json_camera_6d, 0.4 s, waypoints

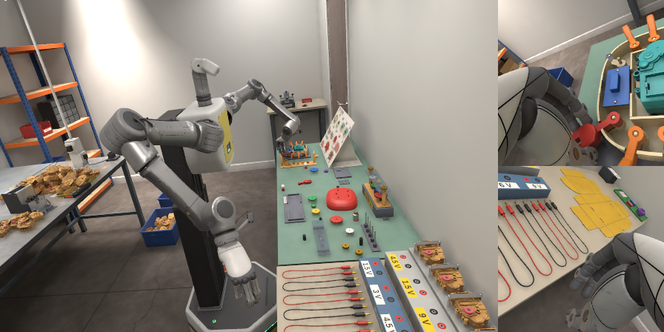R 0 343 846, 14 91 38, 35 32 -88, 22, tips 15 31 134, 26 70 136, 7 70 135, -11 43 71. L 235 -84 2113, 13 90 42, 47 32 -82, 25, tips 15 -27 134, 26 -68 135, 6 -69 135, -12 -47 60. Base. Camera 807, -15 -91 -38
{"right": {"position": [0.000, 0.343, 0.846], "rotation": [0.925, -0.262, 0.276, 0.352, 0.315, -0.881], "gripper": 0.022, "thumb": [0.015, 0.031, 0.134], "index": [0.026, 0.070, 0.136], "middle": [0.007, 0.070, 0.135], "ring": [-0.011, 0.043, 0.071]}, "left": {"position": [0.235, -0.084, 2.113], "rotation": [0.874, -0.301, 0.380, 0.468, 0.319, -0.824], "gripper": 0.025, "thumb": [0.015, -0.027, 0.134], "index": [0.026, -0.068, 0.135], "middle": [0.006, -0.069, 0.135], "ring": [-0.012, -0.047, 0.060]}, "base": [0.000, 0.000, 0.000]}

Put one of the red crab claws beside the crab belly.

{"right": {"position": [0.000, 0.343, 0.846], "rotation": [0.925, -0.262, 0.276, 0.352, 0.316, -0.881], "gripper": 0.023, "thumb": [0.015, 0.032, 0.134], "index": [0.026, 0.070, 0.136], "middle": [0.007, 0.070, 0.135], "ring": [-0.011, 0.044, 0.071]}, "left": {"position": [0.235, -0.084, 2.113], "rotation": [0.875, -0.300, 0.381, 0.468, 0.319, -0.824], "gripper": 0.028, "thumb": [0.015, -0.026, 0.134], "index": [0.026, -0.069, 0.135], "middle": [0.007, -0.070, 0.135], "ring": [-0.012, -0.047, 0.060]}, "base": [0.000, 0.000, 0.000]}
